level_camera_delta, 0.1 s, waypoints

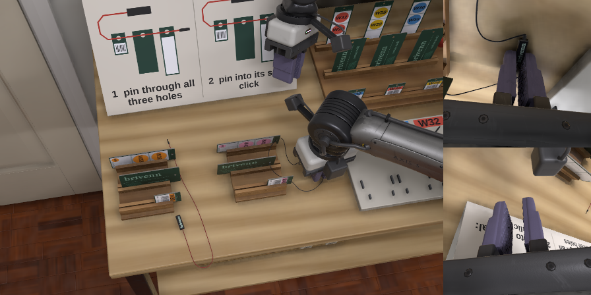R 131 773 559, -6 89 -44, -61 -38 -69, 16. L 192 871 411, 0 100 0, 94 0 34, 7. Base. Camera 884, 1 89 46, 100 -2 0

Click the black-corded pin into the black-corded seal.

R501499499500500500516 L500501500501499499514 B501500500
